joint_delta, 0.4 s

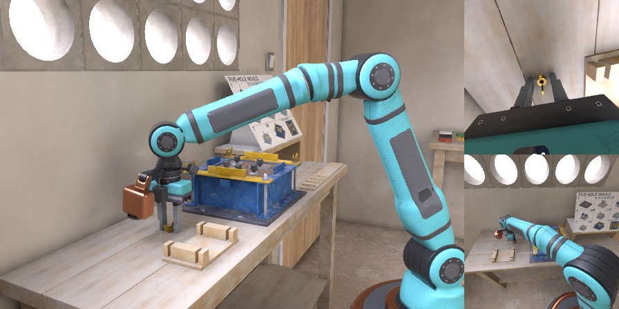R joints -29 20 90 0 70 -50, 742 375 6, 0 0 -100, -98 19 0, 33. Camera 304 1252 385, 29 -94 -20, -96 -30 -1

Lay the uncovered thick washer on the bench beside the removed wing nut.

R500497491500513500500
